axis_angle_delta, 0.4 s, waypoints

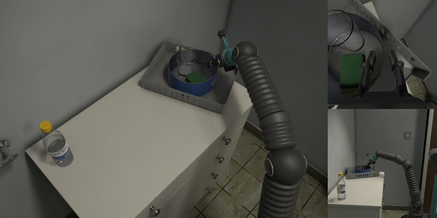R 626 -354 877, 61 -22 -76, -34 -94 0, 32. Camera 157 412 1720, 42 -43 -80, -71 -71 0

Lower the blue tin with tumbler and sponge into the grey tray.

position: -2.5 0.9 7.0
